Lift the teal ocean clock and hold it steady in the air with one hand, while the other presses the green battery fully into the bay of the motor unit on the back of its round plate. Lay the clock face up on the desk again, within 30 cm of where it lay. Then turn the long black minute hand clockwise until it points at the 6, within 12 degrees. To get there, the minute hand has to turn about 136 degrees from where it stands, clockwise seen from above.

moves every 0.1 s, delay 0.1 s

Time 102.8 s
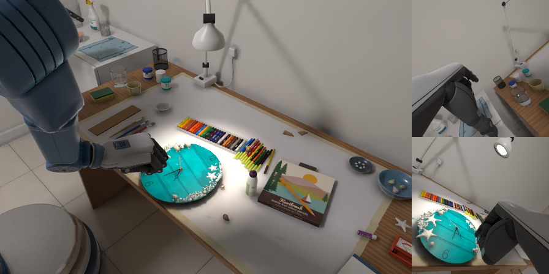C540 R461664412539590520581456539000t530563614i525568677m508562605r486557594l468555585e445525340 L340631597540588525425547453100t521516675i521352676m509438605r486443593l470445584e189550586

hold
R500500498
hold
hold
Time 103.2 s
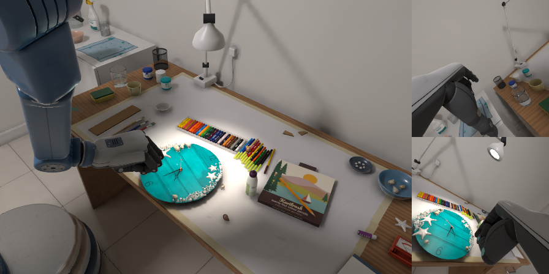C540 R460660409539590519581457539000t530563614i525568677m508562605r486557594l468555585e445523342 L340631597540588525425547453100t521516675i521352676m509438605r486443593l470445584e189550586

hold
R498498500
hold
R498498499
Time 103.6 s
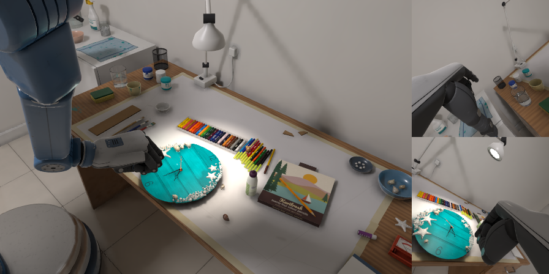C540 R460660408539590519581457539000t530563614i525568677m508562605r486557594l468555585e445523342 L340631597540588525425547453100t521516675i521352676m509438605r486443593l470445584e189550586

hold
hold
hold
hold
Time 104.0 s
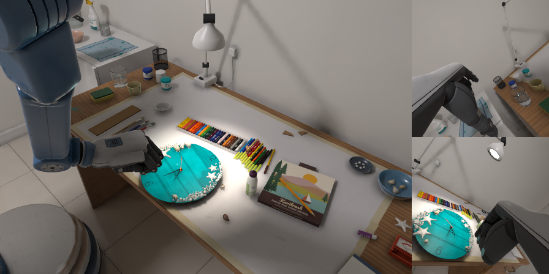C540 R460660408539590519581457539000t530563614i525568677m508562605r486557594l468555585e445522342 L340631597540588525425547453100t521516675i521352676m509438605r486443593l470445584e189550586

hold
hold
hold
hold
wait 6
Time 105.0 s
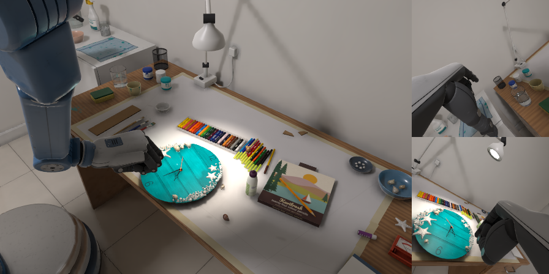C540 R460660408539590519581457539000t530563614i525568677m508562605r486557594l468555585e445522342 L340631597540588525425547453100t521516675i521352676m509438605r486443593l470445584e189550586

hold
hold
hold
hold
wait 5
